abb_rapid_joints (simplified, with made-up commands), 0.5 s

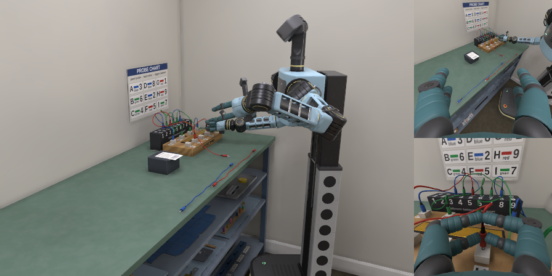R joints -30 26 17 105 83 9 39, 478 -480 109, 96 -26 -5, -26 -96 0, 0, tips 19 -6 108, 19 6 108, -19 10 107, -19 -10 108. L joints 139 106 -112 82 -37 103 -160, 361 462 392, 31 -86 -40, -94 -34 0, 112, tips 19 66 131, 19 -66 131, -19 -66 131, -19 66 131. Torso joints 773. Base. Camera 443 1759 685, 1 -96 -28, -100 -1 0
T_ROB_R: MoveAbsJ [-29.9,26.3,17.5,105.1,83.5,8.8,38.7], v10, fine, tool0;
T_ROB_R: g_MoveTo 0.0;
T_ROB_R: Set_thumb [18.6,-5.7,108.4];
T_ROB_R: Set_index [18.6,5.8,107.8];
T_ROB_R: Set_middle [-18.6,10.0,107.4];
T_ROB_R: Set_ring [-18.6,-10.1,107.6];
T_ROB_L: MoveAbsJ [138.7,105.5,-111.5,81.8,-37.0,103.2,-160.2], v10, fine, tool0;
T_ROB_L: g_MoveTo 111.7;
T_ROB_L: Set_thumb [18.6,66.0,131.1];
T_ROB_L: Set_index [18.6,-66.1,131.1];
T_ROB_L: Set_middle [-18.6,-66.1,131.1];
T_ROB_L: Set_ring [-18.6,66.1,131.0];
Set_torso [772.7];
Set_base [0.0,0.0,0.0];

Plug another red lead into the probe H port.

T_ROB_R: MoveAbsJ [-30.0,30.8,13.2,101.6,79.1,14.2,46.5], v40, fine, tool0;
T_ROB_R: Set_thumb [18.6,4.6,99.6];
T_ROB_R: Set_index [18.6,-8.2,95.6];
T_ROB_R: Set_middle [-18.6,-4.6,95.3];
T_ROB_R: Set_ring [-18.6,5.0,95.4];
T_ROB_L: MoveAbsJ [138.7,105.4,-111.5,82.1,-37.0,102.9,-159.9], v10, fine, tool0;
T_ROB_L: Set_thumb [18.6,66.1,131.0];
Set_base [0.0,-0.1,0.0];
